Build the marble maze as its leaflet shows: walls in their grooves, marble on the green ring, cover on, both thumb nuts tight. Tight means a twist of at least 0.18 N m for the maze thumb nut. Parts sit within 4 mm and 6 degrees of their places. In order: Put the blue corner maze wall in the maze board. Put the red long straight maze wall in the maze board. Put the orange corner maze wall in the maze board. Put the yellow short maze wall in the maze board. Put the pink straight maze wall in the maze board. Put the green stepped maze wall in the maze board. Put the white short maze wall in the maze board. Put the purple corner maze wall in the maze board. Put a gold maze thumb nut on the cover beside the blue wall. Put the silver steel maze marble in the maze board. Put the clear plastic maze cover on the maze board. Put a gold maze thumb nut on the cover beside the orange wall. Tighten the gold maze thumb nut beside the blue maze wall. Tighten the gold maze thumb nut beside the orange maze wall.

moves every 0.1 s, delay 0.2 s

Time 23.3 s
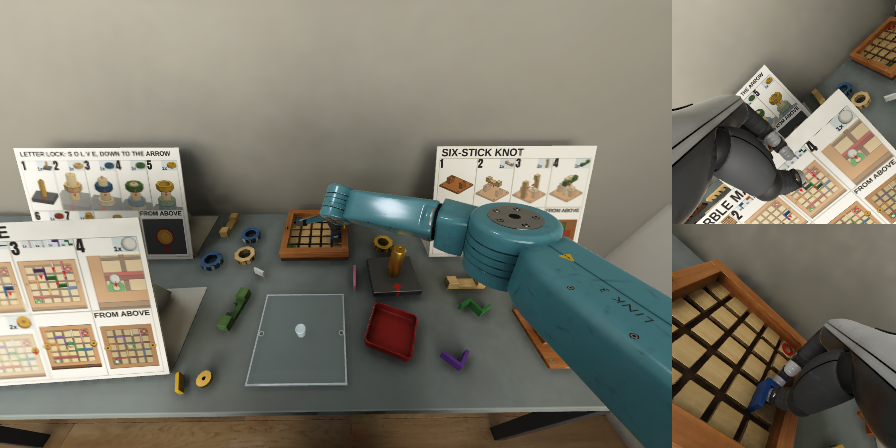C541 R487613371501600507498493600000t515538624i516555626m506544569e547552303 L385541290500600500507500400007t515469624i516438625m506456574e360545222 E496541

hold
hold
hold
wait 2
Rt501504499m500500499
Rt500502499i500497499
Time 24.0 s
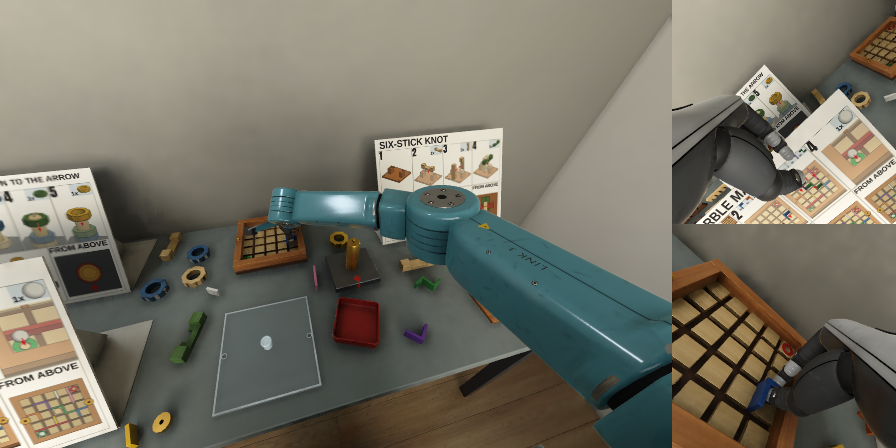C541 R463613367500600507481493598000t515538624i516555626m506544569e533552310 L376541270500600500524500403007t515469624i516438625m506456574e363545199 E486541

Rt500499500i500501500m500500501
Rm500500501
Rt500499500i500502500
R500498500t500498500i500502500
R500485500t500496500i499504500
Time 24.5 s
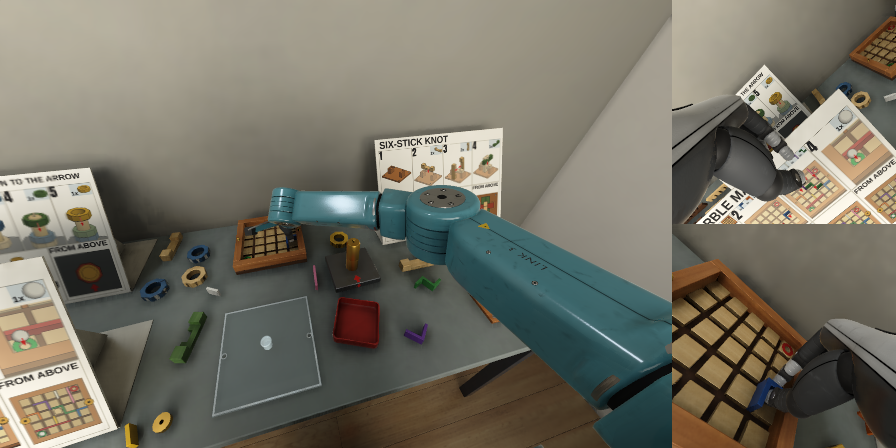C541 R463613367500600507481493598000t515536625i516556626m506544569e533552310 L376541270500600500524500403007t515469624i516438625m506456574e363545199 E486541

R500470500500501500500t500494500i499507500m500500502
R501457500500504500500t500496500i499505500
R505452499500507500500t500498500m500499503e505472503
R520458495499508500500m500500502
R537470491499508500500m500500502
